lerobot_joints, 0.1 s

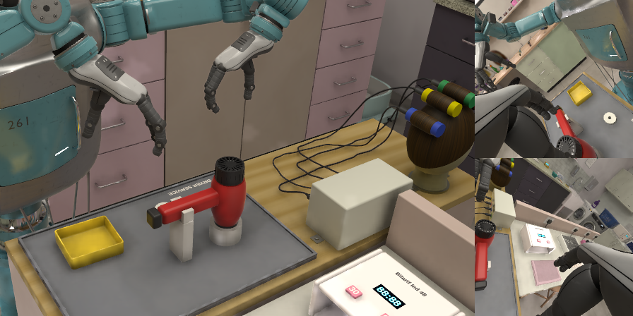R joints 118 30 -72 99 -96 85 -139, 523 -63 357, 0 0 -100, 87 50 0, 96, tips 15 -12 123, 21 106 124, 4 106 125. L joints 117 53 -83 87 132 -91 -57, 479 235 309, -1 0 -100, 17 99 0, 71, tips 15 -4 125, 21 -90 126, 4 -90 125. Torso joints 229. Base. Camera 1184 -571 855, -54 65 -54, 74 67 7
{"right_j1.pos": 118.3, "right_j2.pos": 29.8, "right_j3.pos": -72.2, "right_j4.pos": 99.0, "right_j5.pos": -95.6, "right_j6.pos": 85.4, "right_j7.pos": -138.7, "right_grip.pos": 100, "right_thumb_x.pos": 15.0, "right_thumb_y.pos": -12.0, "right_thumb_z.pos": 123.1, "right_index_x.pos": 21.2, "right_index_y.pos": 105.6, "right_index_z.pos": 124.3, "right_middle_x.pos": 4.1, "right_middle_y.pos": 106.3, "right_middle_z.pos": 125.3, "left_j1.pos": 117.4, "left_j2.pos": 53.2, "left_j3.pos": -83.4, "left_j4.pos": 87.1, "left_j5.pos": 131.8, "left_j6.pos": -91.3, "left_j7.pos": -57.1, "left_grip.pos": 74, "left_thumb_x.pos": 15.3, "left_thumb_y.pos": -4.1, "left_thumb_z.pos": 124.7, "left_index_x.pos": 21.1, "left_index_y.pos": -90.1, "left_index_z.pos": 125.9, "left_middle_x.pos": 4.2, "left_middle_y.pos": -90.3, "left_middle_z.pos": 125.3, "t1.pos": 229.3, "forward.pos": 0.0, "left.pos": 0.0, "turn_left.pos": 0.0}

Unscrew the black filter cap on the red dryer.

{"right_j1.pos": 118.4, "right_j2.pos": 29.8, "right_j3.pos": -72.2, "right_j4.pos": 99.0, "right_j5.pos": -95.5, "right_j6.pos": 85.5, "right_j7.pos": -138.7, "right_grip.pos": 100, "right_thumb_x.pos": 15.0, "right_thumb_y.pos": -12.0, "right_thumb_z.pos": 123.1, "right_index_x.pos": 21.2, "right_index_y.pos": 105.6, "right_index_z.pos": 124.3, "right_middle_x.pos": 4.0, "right_middle_y.pos": 106.3, "right_middle_z.pos": 125.3, "left_j1.pos": 114.0, "left_j2.pos": 42.6, "left_j3.pos": -83.6, "left_j4.pos": 74.8, "left_j5.pos": 133.4, "left_j6.pos": -103.1, "left_j7.pos": -78.7, "left_grip.pos": 75, "left_thumb_x.pos": 15.5, "left_thumb_y.pos": -3.3, "left_thumb_z.pos": 124.7, "left_index_x.pos": 21.0, "left_index_y.pos": -90.2, "left_index_z.pos": 125.8, "left_middle_x.pos": 4.2, "left_middle_y.pos": -90.0, "left_middle_z.pos": 125.3, "t1.pos": 229.0, "forward.pos": 0.0, "left.pos": 0.0, "turn_left.pos": 0.0}
